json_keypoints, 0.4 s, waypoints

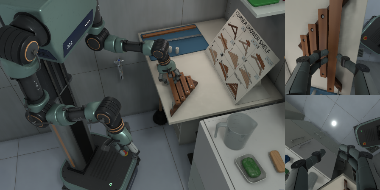R 397 -254 165, 24 -5 -97, -92 32 -25, 36, tips 0 -27 145, 12 26 147, -12 26 147. L 418 259 54, 21 13 -97, -85 -47 -24, 20, tips 0 19 145, 12 -18 146, -12 -18 146. Base. Camera 663 -711 1098, -26 60 -75, 94 34 -5
{"right": {"points": [368.1, -247.8, 280.8, 423.0, -262.7, 171.5, 371.9, -244.9, 157.7], "thumb": [0.0, -26.8, 145.1], "index": [11.5, 26.0, 146.6], "middle": [-11.5, 26.0, 146.6]}, "left": {"points": [393.2, 243.5, 170.5, 401.0, 250.0, 49.3, 434.7, 268.9, 59.0], "thumb": [0.0, 18.9, 145.4], "index": [11.5, -18.1, 146.4], "middle": [-11.5, -18.2, 146.4]}, "base": [0.0, 0.0, 0.000]}

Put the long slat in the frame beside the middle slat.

{"right": {"points": [368.1, -247.8, 280.7, 423.2, -262.8, 171.5, 371.9, -245.0, 157.6], "thumb": [0.0, -27.1, 145.2], "index": [11.5, 25.9, 146.1], "middle": [-11.5, 25.9, 146.1]}, "left": {"points": [393.3, 244.9, 169.1, 407.0, 253.8, 49.6, 428.5, 265.7, 55.6], "thumb": [0.0, 11.3, 142.9], "index": [11.5, -11.7, 144.5], "middle": [-11.5, -12.3, 144.7]}}
